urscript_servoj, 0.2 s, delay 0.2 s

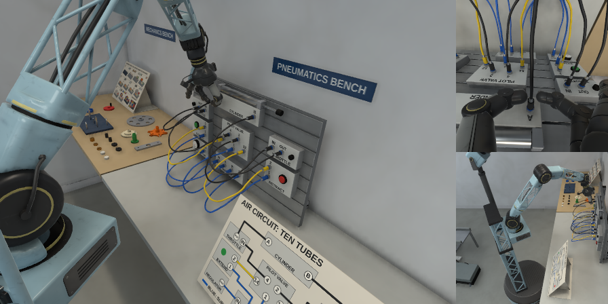R joints 20 36 27 89 -36 47 -35, 859 -71 366, 28 -18 -94, 53 85 0, 15, tips 0 -20 158, 30 124 157, 0 18 160, -30 125 157. Torso joints 602. Base. Camera -202 -471 769, 84 25 -49, 31 -95 5
servoj([0.3526, 0.6207, 0.4719, 1.5581, -0.6362, 0.8133, -0.6107])
rq_move(230)
set_thumb([0.000, -0.020, 0.158])
set_index([0.030, 0.124, 0.157])
set_middle([0.000, 0.018, 0.160])
set_ring([-0.030, 0.125, 0.157])
set_torso([0.602])
set_base([0.000, 0.000, 0.0000])

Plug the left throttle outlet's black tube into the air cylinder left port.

servoj([0.3508, 0.5846, 0.4770, 1.5867, -0.6280, 0.8164, -0.6017])
rq_move(222)
set_thumb([0.000, -0.024, 0.158])
set_middle([0.000, 0.022, 0.160])
set_base([0.000, 0.000, -0.0003])
